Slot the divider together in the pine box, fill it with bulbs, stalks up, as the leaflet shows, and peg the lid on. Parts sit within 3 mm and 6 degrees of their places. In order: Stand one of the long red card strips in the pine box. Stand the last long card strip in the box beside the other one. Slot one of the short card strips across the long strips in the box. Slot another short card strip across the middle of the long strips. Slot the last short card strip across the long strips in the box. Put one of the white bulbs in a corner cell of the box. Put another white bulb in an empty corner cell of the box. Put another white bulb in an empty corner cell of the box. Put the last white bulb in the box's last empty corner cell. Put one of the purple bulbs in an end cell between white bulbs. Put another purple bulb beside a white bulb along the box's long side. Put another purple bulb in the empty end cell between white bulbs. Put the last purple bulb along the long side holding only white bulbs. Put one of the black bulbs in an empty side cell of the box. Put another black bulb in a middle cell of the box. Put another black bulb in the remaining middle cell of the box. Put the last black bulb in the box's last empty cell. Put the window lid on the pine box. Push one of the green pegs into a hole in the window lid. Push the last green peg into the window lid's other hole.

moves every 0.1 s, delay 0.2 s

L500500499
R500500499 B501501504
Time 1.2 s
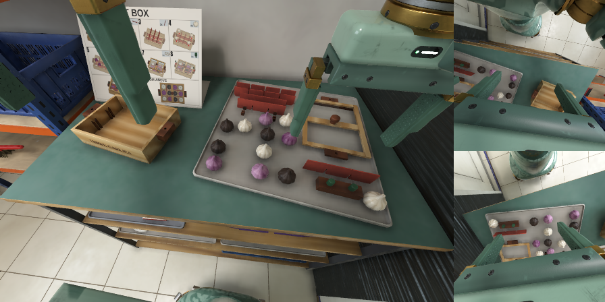C551 R536541290500600500401500515110e603499268 L467522281501600500401501515110e401497294 E509552

B503505514
L499499500 B506509527
B509514540
B511518552
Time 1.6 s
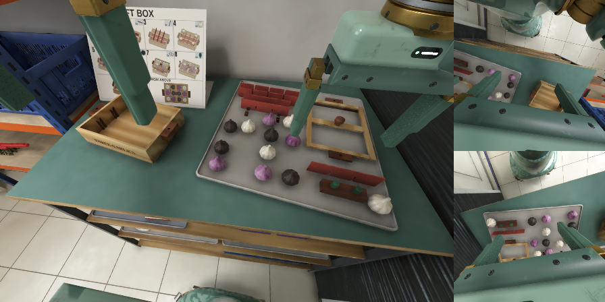C551 R536541290500600500401500514110e603499268 L467522280501600500401500515110e401497294 E509552

R499499500 B513522562
B515525570
B516527576
B516528578
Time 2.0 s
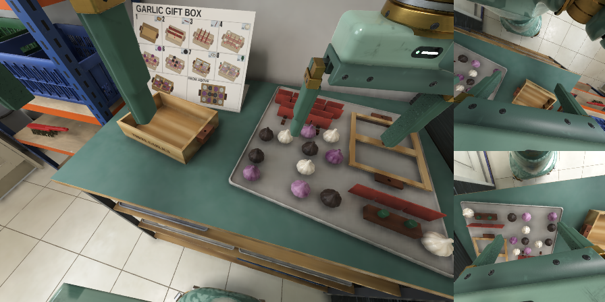C551 R536541290500600500401500514110e603499268 L467521280501600500401501515110e401497294 E509552

B515528578
B515526574
B514524568
B513521559
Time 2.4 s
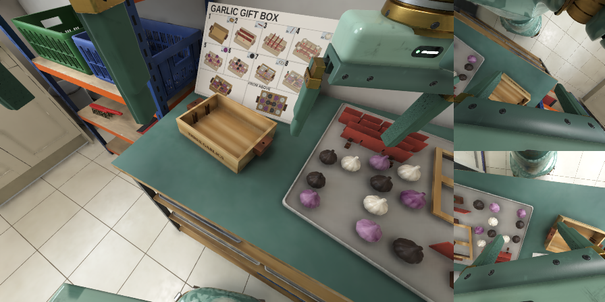C551 R536541290500600500401500514110e604499268 L467522280501600500401501515110e402497294 E509552

B511517549
B508513537
B505508524
hold
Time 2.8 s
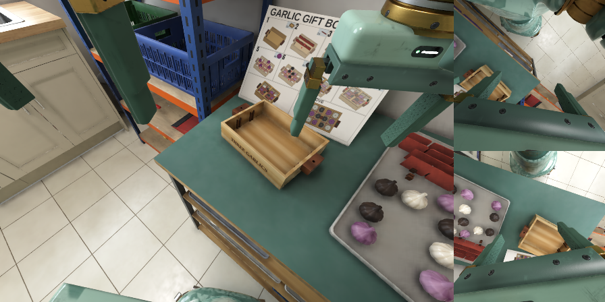C551 R536541290500600500401500514110e604499267 L467522280501600500401501515110e402497294 E509552

hold
hold
hold
hold
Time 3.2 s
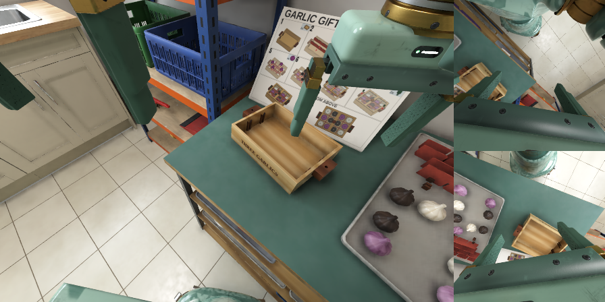C551 R536541290500600500401500514110e603499268 L467522281501600500401501515110e401497294 E509552

hold
hold
E490496
E466486
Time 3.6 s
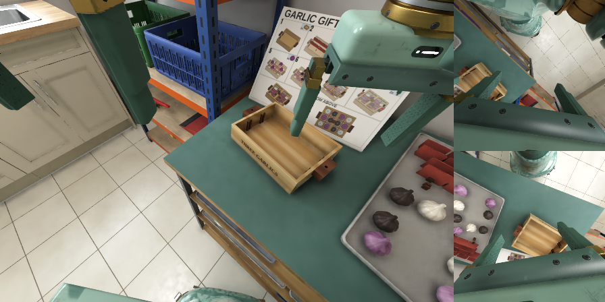C551 R536541290500600500401500514110e603499268 L467522281501600500401501515110e401497294 E509552

E432473
E399459
E376450
E368446
